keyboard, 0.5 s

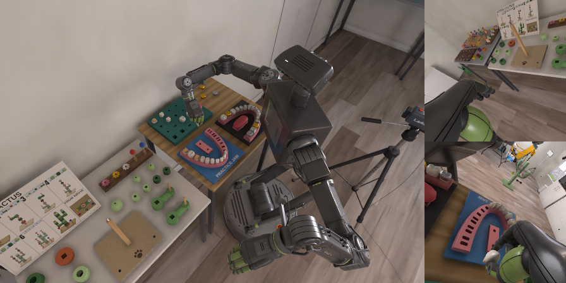R -65 1007 901, 0 100 0, 53 0 -85, 7, tips 15 33 124, 16 64 125, 6 45 63, -10 42 57, -21 41 52. L 122 797 186, 0 100 0, 98 0 18, 96, tips 15 12 123, 21 -106 124, 4 -106 125, -13 -107 122, -28 -104 102. Base. Camera 1124, 1 80 61, 100 -1 0

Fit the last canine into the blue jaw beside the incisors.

R> d63 s58 q32 x7
